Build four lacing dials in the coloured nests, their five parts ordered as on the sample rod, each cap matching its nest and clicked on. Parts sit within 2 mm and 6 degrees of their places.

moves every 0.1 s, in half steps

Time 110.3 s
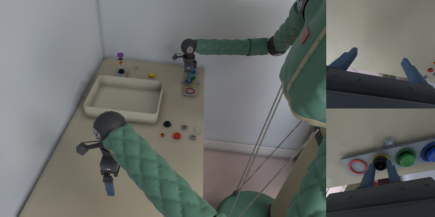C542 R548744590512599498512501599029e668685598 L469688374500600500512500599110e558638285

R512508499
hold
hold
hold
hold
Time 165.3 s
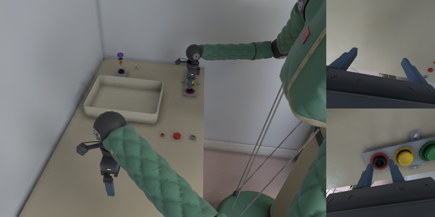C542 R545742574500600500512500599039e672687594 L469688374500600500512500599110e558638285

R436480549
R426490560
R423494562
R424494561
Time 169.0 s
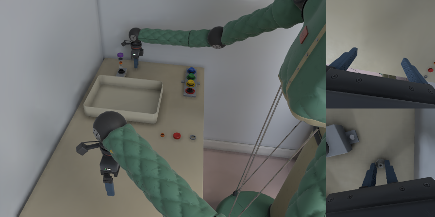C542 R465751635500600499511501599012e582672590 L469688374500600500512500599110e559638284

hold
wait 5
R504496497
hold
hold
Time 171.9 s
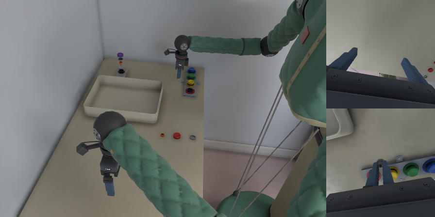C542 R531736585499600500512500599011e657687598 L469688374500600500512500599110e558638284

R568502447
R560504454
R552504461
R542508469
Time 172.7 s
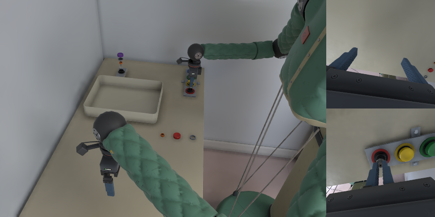C542 R548741572500600500512500599011e673687595 L469688374500600500512500599110e558638285

hold
R502498501
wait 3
R502498501
R501500503
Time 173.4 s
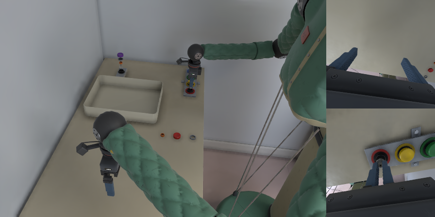C542 R548741572500600500512500599011e673687595 L469688374500600500512500599110e558638285

hold
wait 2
R503500499
R501504498
R500508500
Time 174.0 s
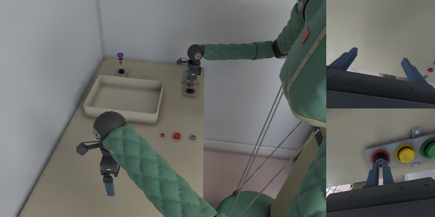C542 R548742572500600500512500599011e673687594 L469688374500600500512500599110e558638285

R502510501
R502508501
R503508499
R503508499
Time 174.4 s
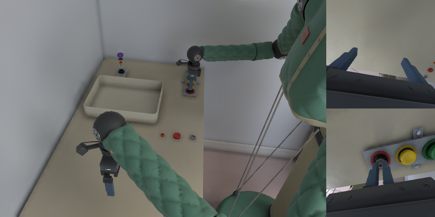C542 R548744572500600500512500599011e673688594 L469688374500600500512500599110e558638285

R503510499
R502510501
R502508501
R502508501
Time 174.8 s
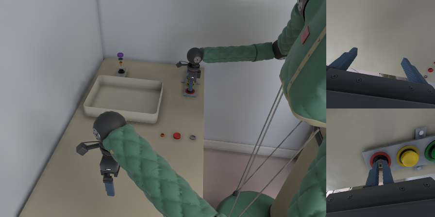C542 R548747572500600500512500599011e673688593 L469688374500600500512500599110e558638285

R502506501
hold
R501500498
hold
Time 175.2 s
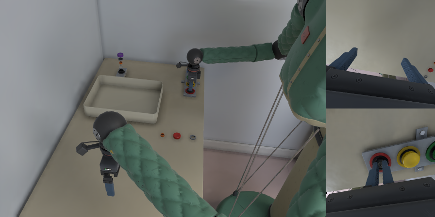C542 R548748572500600500512500599011e673688593 L469688374500600500512500599110e558638285

R502500501
R502498501
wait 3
R502498501500500500510
hold
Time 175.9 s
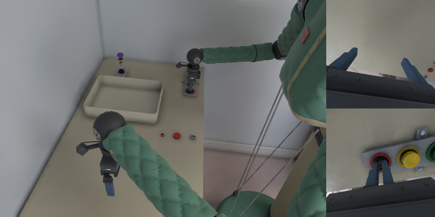C542 R548748572500600500512500599011e673688593 L469688374500600500512500599110e558638285

hold
hold
R503490499
R503472499
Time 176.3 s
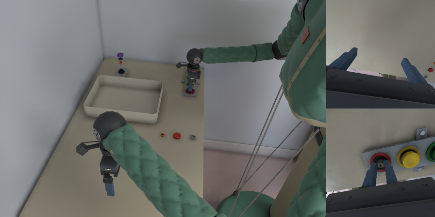C542 R548747572500600500512500599021e673688593 L469688374500600500512500599110e558638285

R496462489
R484466461
R471476432500500500515
R461484416
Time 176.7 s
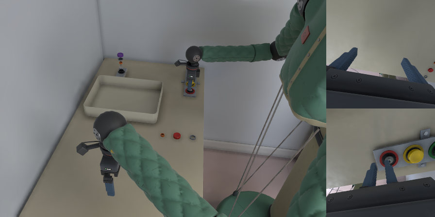C542 R545741564500600500512500599021e668691592 L469688374500600500512500599110e558638285

R457490406
R456492403
R456494403
R458496404
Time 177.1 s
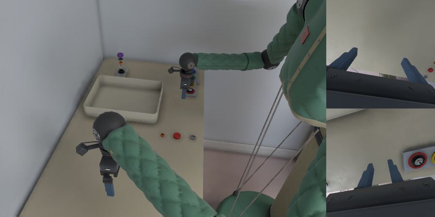C542 R535740543500600500512500599036e655700582 L469688374500600500512500599110e558638285

R459498406
R456498407
R457498406
R458498408
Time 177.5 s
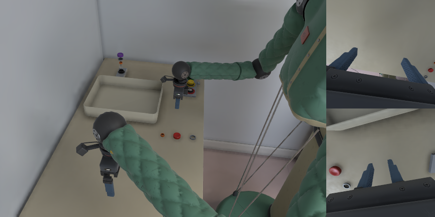C542 R527740525500600500512500599036e641707569 L469688374500600500512500599110e558638285

R457498406
R457498406
R458500408
R458502408
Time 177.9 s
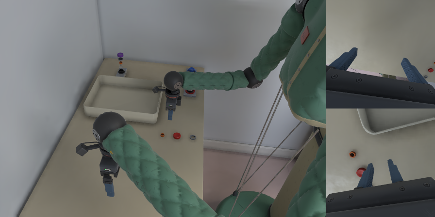C542 R516740500500600500512500599036e627713555 L469688374500600500512500599110e558638285

R461508412
R466514423
R477518447
R490520475
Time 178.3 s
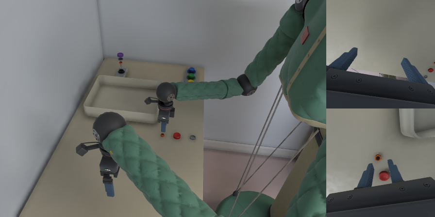C542 R508743484500600500512500599036e618715542 L469688373500600500512500599110e558638285

R500518496
R503508504
hold
hold
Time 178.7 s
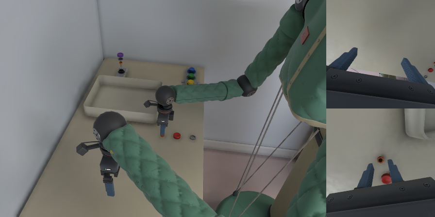C542 R508746483500600500512500599036e618715542 L469688374500600500512500599110e558638285

hold
R502516501
R502534501
R504532502
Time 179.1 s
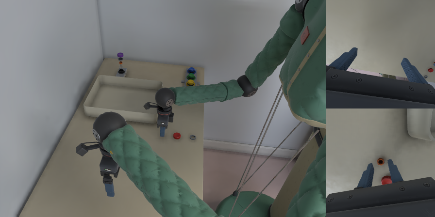C542 R508749483500600500512500599036e619715541 L469688373500600500512500599110e558638285

R504518502
hold
R502500501
R502498501500500500471
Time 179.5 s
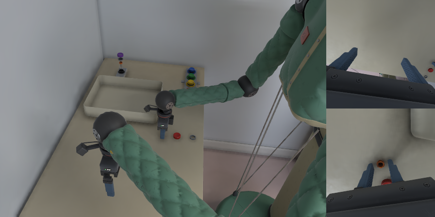C542 R508753483500600500512500599036e619716541 L469688374500600500512500599110e558638285

hold
hold
R501498503
hold
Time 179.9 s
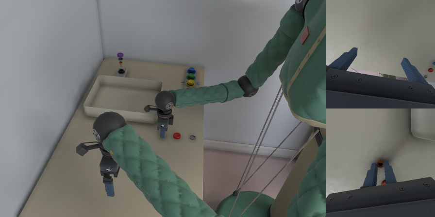C542 R508753483500600500512500599018e619716541 L469688374500600500512500599110e558638285

hold
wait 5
R503482504
R504466506
R510450520499500497500
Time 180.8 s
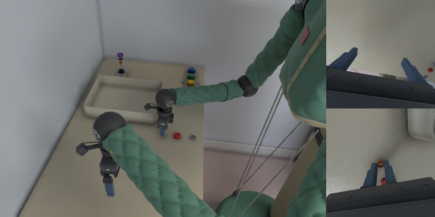C542 R508749484500600500512500599018e619715542 L469688374500600500512500599110e558638285

R520444541
R532450567498500495500
R539464588
R543476599499500493500
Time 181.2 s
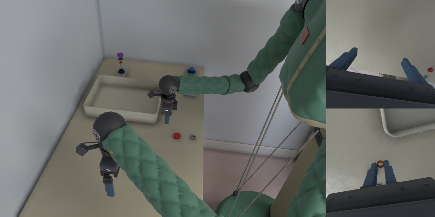C542 R513740494503600499512501599018e624713551 L469688374500600500512500599110e558638285

R544486597
R544492597501500494500e531470578
R544494597501500494500e521444617
R544496602499500493500e521434626
